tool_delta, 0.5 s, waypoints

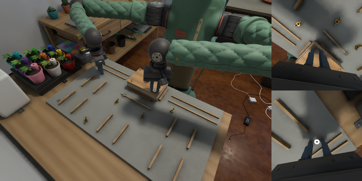R -209 571 657, 0 100 0, -44 0 90, 28. L 88 512 456, 0 100 0, -100 0 8, 17. Camera 598, 0 75 66, 100 0 0

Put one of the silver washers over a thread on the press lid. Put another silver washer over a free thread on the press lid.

R500500504 L500500510500500500497
